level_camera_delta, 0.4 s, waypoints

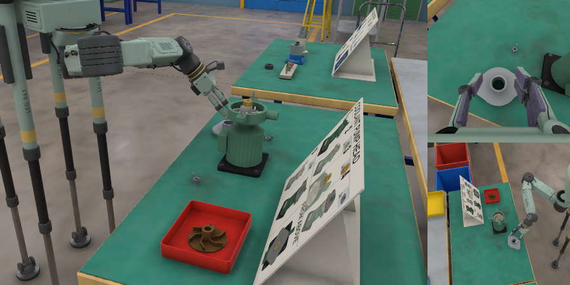R 61 494 1264, 66 75 1, 3 0 -100, 64. Base. Camera 585, 1 44 90, 100 -3 0

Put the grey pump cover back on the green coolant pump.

R499548500500500500500 B500500500
